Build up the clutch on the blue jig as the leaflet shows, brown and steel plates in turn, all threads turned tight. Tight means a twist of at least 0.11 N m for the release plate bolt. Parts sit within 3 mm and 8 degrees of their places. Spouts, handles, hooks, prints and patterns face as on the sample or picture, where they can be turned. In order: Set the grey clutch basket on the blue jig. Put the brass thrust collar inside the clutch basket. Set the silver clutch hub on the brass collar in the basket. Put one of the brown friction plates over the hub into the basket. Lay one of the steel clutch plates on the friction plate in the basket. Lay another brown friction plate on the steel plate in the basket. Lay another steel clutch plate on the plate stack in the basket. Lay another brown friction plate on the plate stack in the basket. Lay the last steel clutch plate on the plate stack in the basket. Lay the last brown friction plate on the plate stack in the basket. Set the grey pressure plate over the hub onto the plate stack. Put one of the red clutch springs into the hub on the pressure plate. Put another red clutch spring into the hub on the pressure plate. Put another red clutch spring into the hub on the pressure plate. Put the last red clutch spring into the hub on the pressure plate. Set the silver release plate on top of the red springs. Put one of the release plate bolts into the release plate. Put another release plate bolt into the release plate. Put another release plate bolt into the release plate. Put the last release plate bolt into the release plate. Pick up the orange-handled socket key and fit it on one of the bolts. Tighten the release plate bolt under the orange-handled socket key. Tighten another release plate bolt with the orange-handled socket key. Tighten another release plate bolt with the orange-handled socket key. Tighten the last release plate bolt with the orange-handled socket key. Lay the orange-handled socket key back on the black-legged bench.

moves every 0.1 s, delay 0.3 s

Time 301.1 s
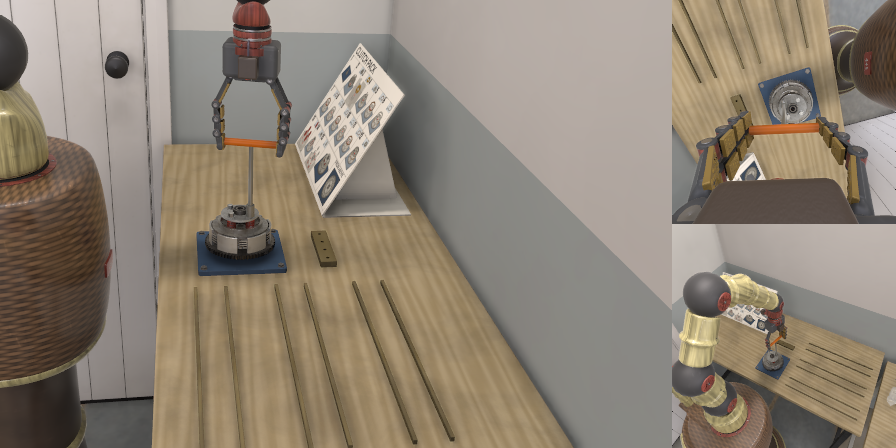C526 R473623578501600500400501507092e396484564

hold
hold
hold
R500498500502500500500
R499497500509500499500
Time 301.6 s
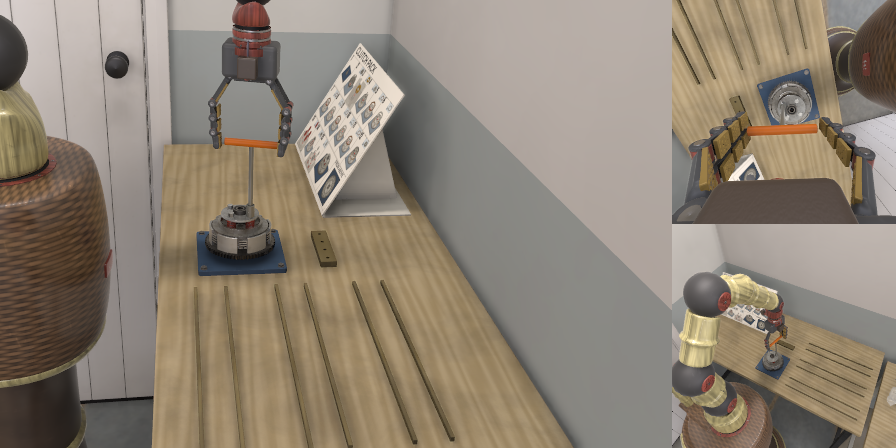C526 R473623578500600500400500507109e396484564

R499497500516500499500
R499497498522500499500
R499498498526500499500
R499498498528500499500
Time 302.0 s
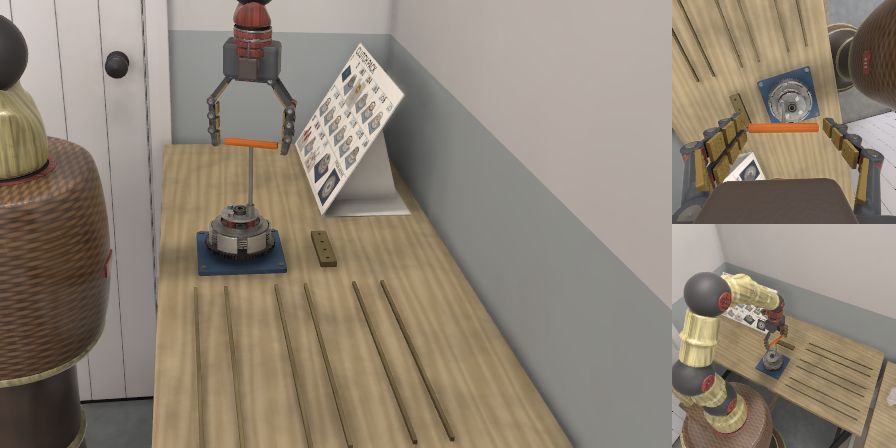C526 R473623578501600507400500507110e395484562

R500498498530500499500
R500498498531500499500
R500499498532501499500
R499499497533501499500
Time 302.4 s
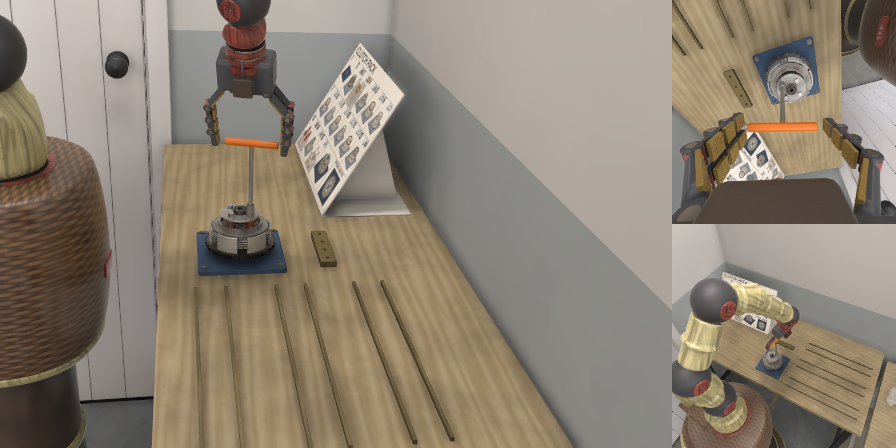C526 R473623578502591542400500506110e398487555

R499499497533501499500
R499500497532501498500
R498500498531500499500
R497501498530500499500
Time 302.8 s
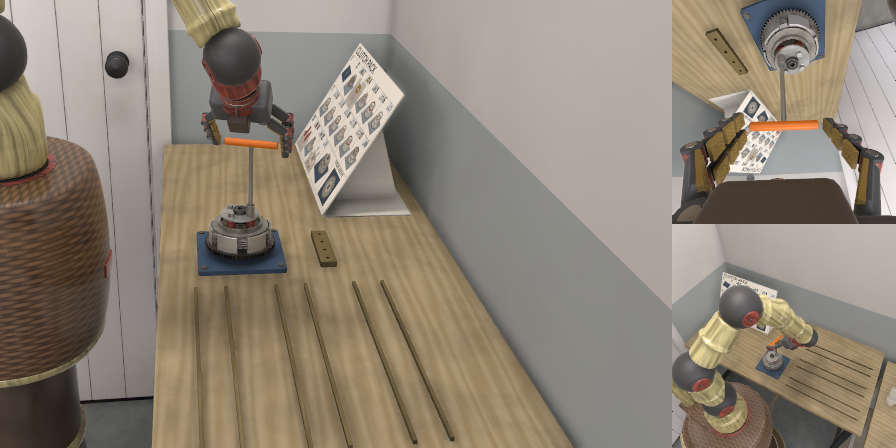C526 R473623577505563578400500507110e413497542

R497501499528500499500
R497501500525500500500
R497500500521500500500
R497500500513500500500
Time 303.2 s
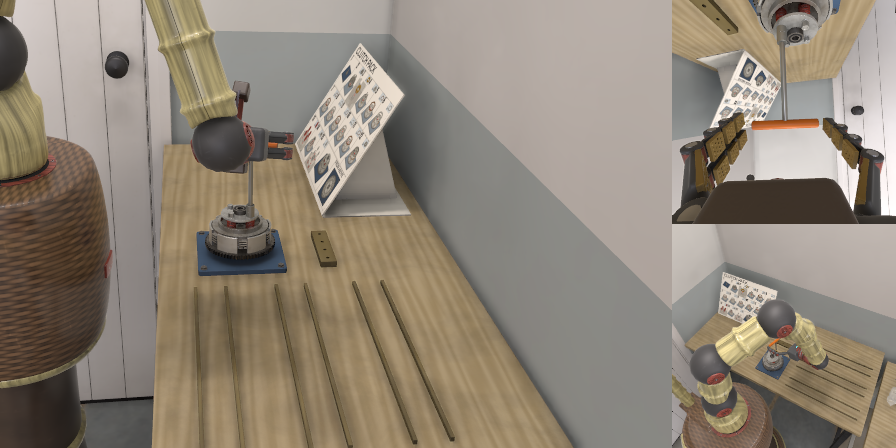C526 R473623576507525597400501507110e428514528

hold
hold
hold
hold
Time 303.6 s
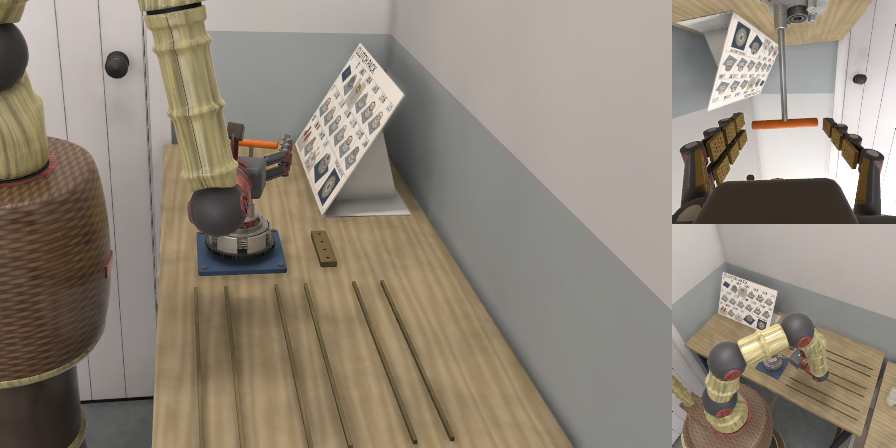C526 R473624575507501600400501507110e436525523

hold
R500499502
R499499503
R499499503
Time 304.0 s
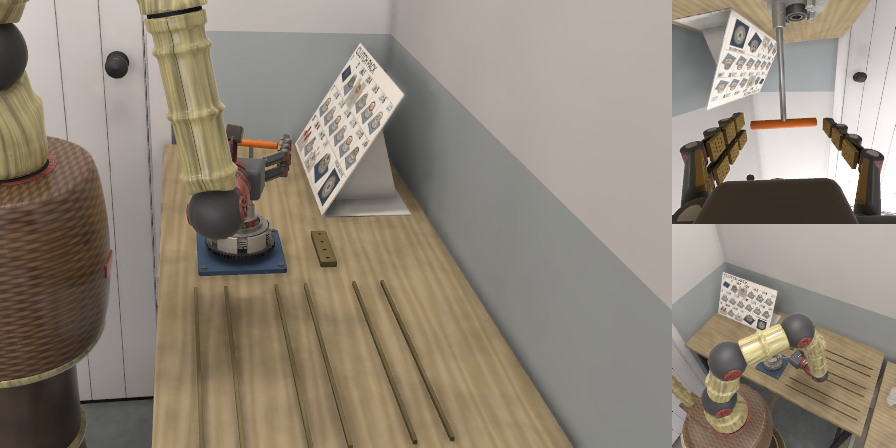C526 R473624575507501600400500507110e436525523

hold
hold
hold
R498499501500502500491
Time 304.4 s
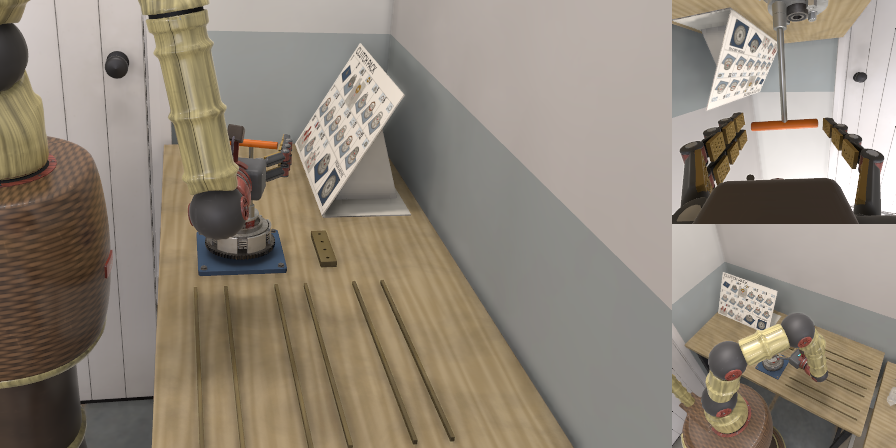C526 R473624576507501600400500507110e436525524

R497499502499504500474
hold
hold
hold
hold
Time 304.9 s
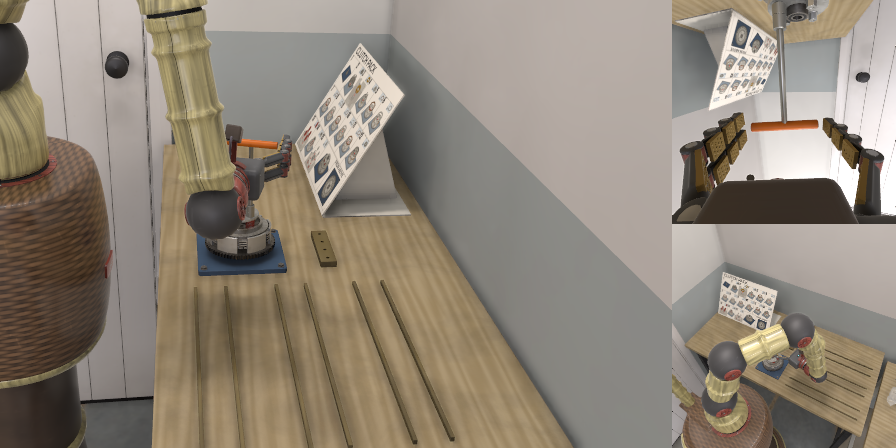C526 R473624576510501599401500510108e434524524

hold
hold
hold
hold
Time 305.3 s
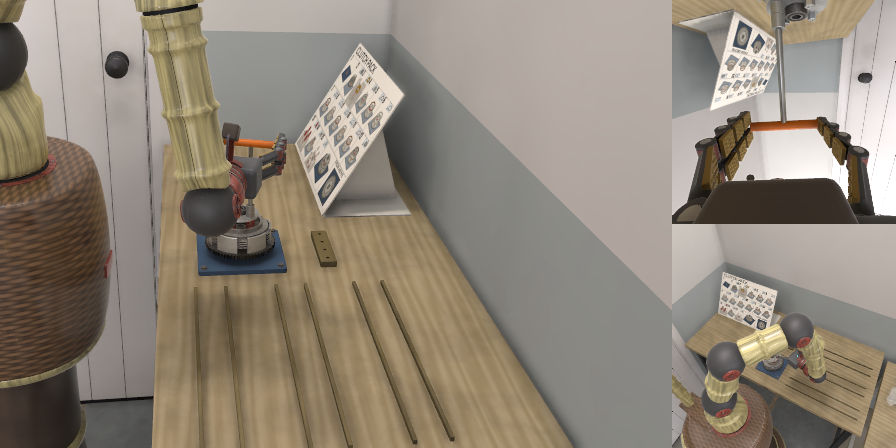C526 R473624576511501599401500511094e435524524

hold
hold
R499498500
R499497500
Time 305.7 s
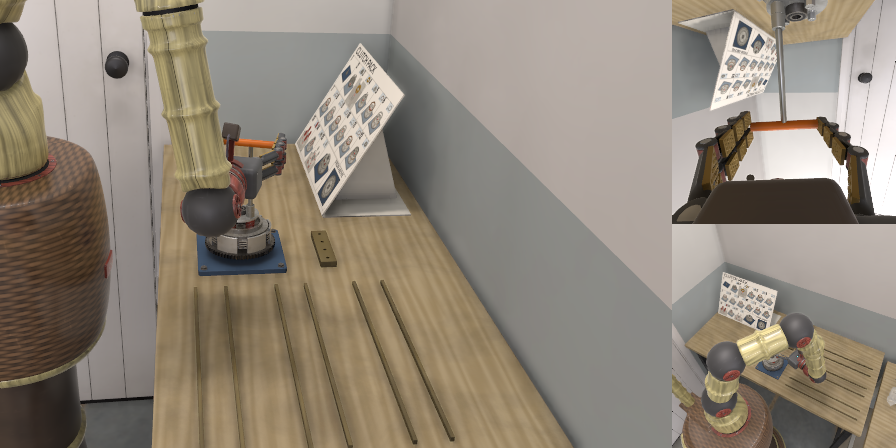C526 R473624576511501599401500511093e435524524

R499495500
R499492501
R498491501
R498490500
R499491500
R499494501
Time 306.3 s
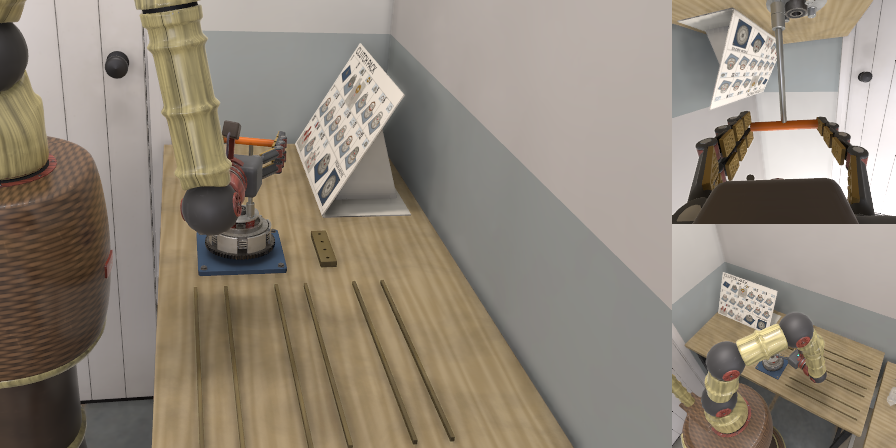C526 R473622576511502599401500511093e433522524

R499497501
hold
hold
hold
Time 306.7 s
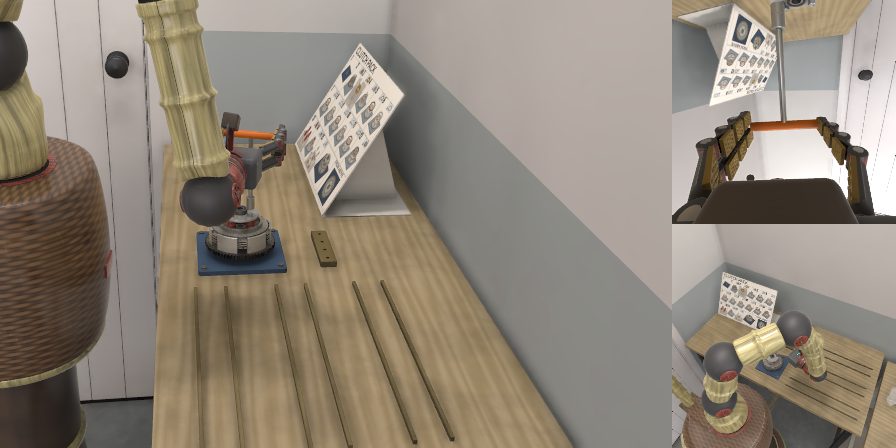C526 R472620576511502599401500511093e432521525

hold
R498498500
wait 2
R499498501
hold
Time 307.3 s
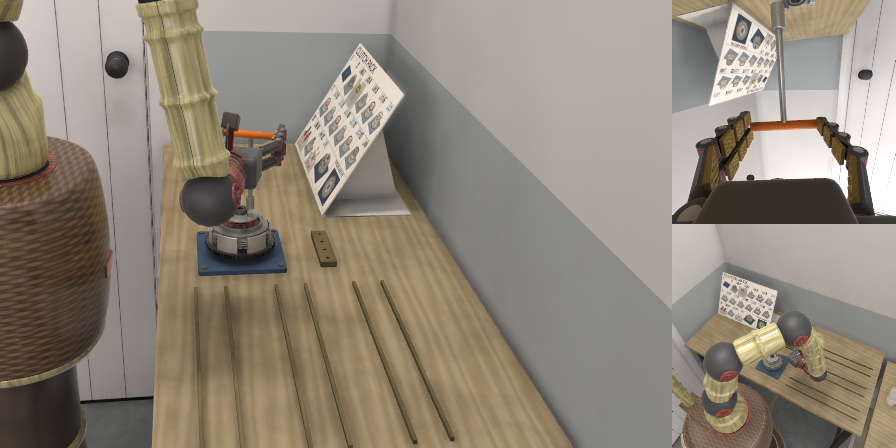C526 R472620576511502599401500511093e432521525

R499497501
R499494501
R499490500500500499500
R500486500498500495500
R501484500495500490500
R502485499491499484500
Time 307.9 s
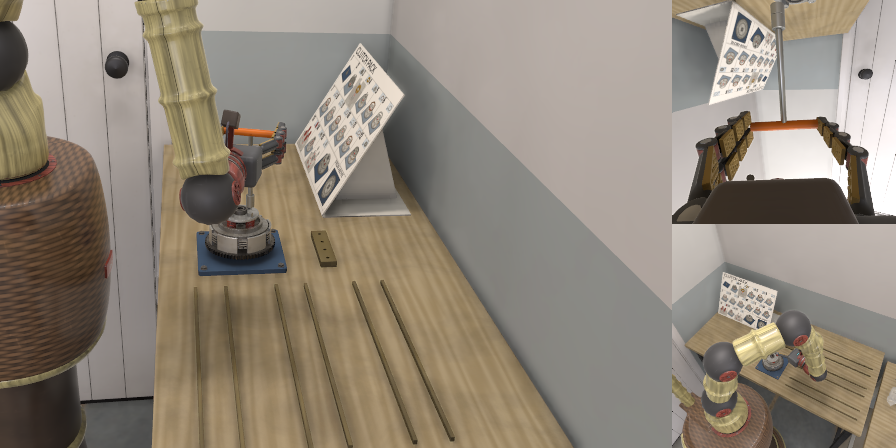C526 R472618576511502599401500511093e431519525

R503489499488497479500
R505494498486496474500
R506498498484495472500
R507500497484493471500
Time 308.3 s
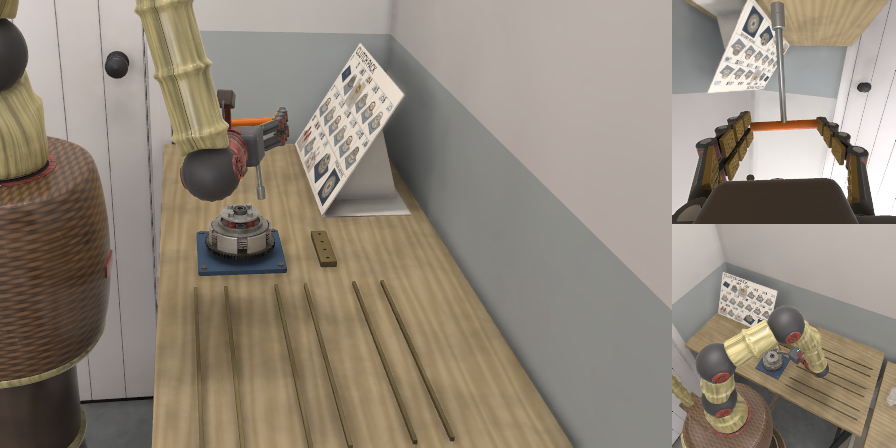C526 R474613575510511599403522508093e425511529

R507501497483491471500
R510505498484490471500
R514509499484489472500
R519515500484488473500
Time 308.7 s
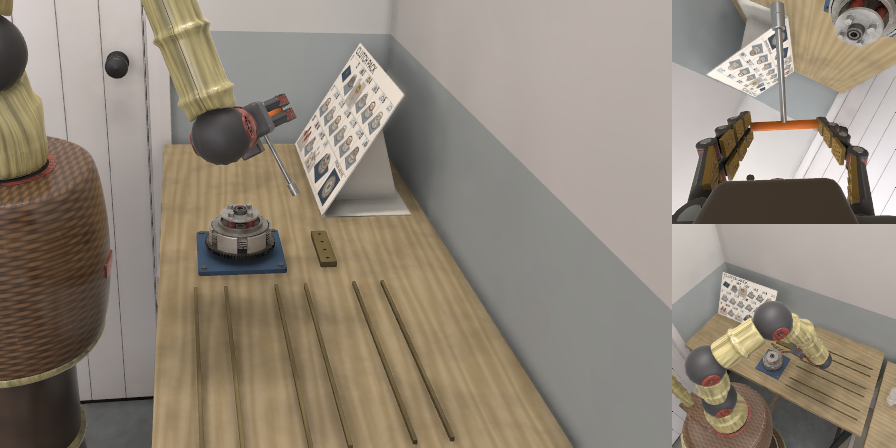C526 R477613574509531595420559489093e418505534

R523519500483486473500
R525522501484485474500
R525524501484484475500
R526524501484483476500
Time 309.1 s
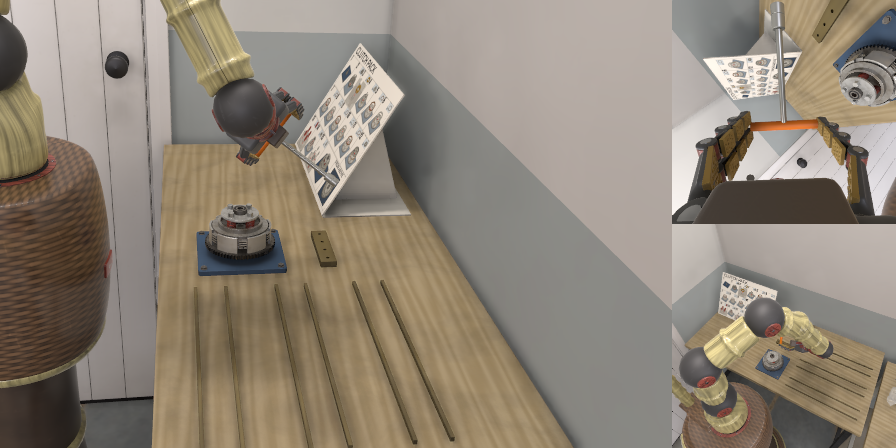C526 R485619574508549587452578460093e417504539

R526523501484481476500
R526523501484480477500
R526524501484479478500
R526524500484478480500
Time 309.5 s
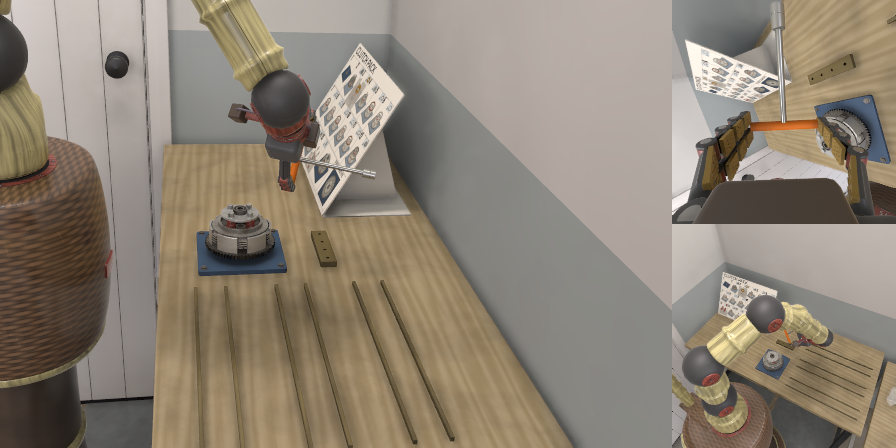C526 R496630574507566575493575434093e422508542

R526524500485476481500
R526523500485475482500
R526523500485475483500
R526523501485474484500
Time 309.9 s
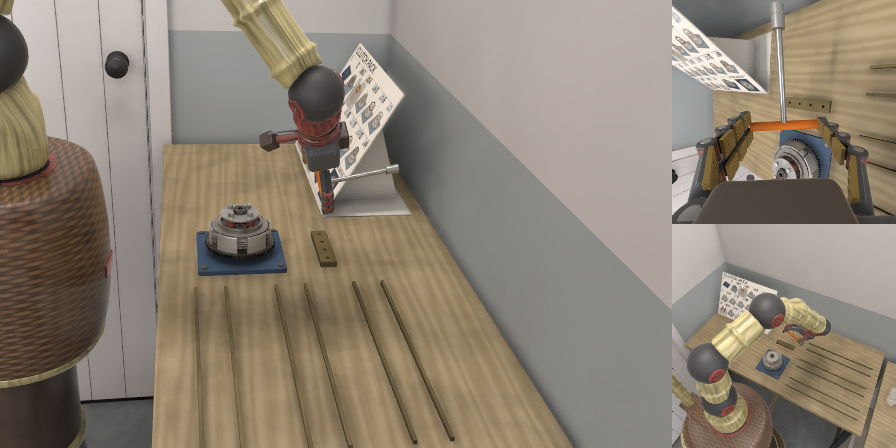C526 R508641573505580560536555424093e429513547

R526523501485473486500
R526523500485472487500
R526523500485472489500
R526523500485471490500
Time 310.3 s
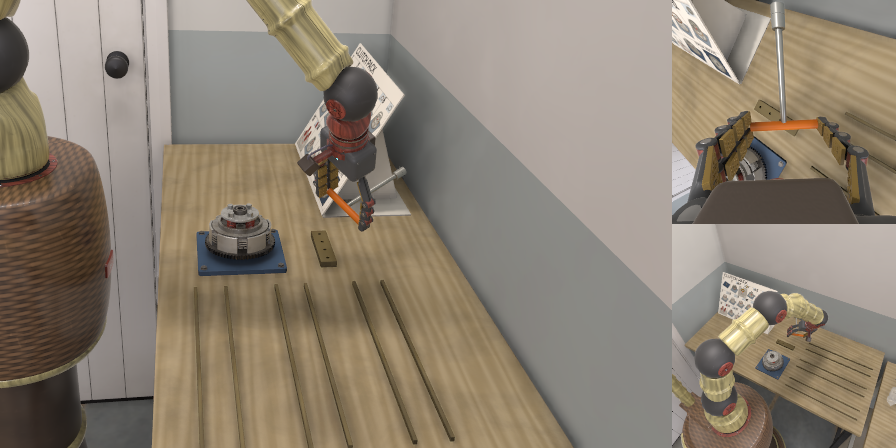C526 R519651573503590543572527437093e438519552

R526523500485471492500
R525524500486470494500
R525523500486470495500
R522520499488473496500
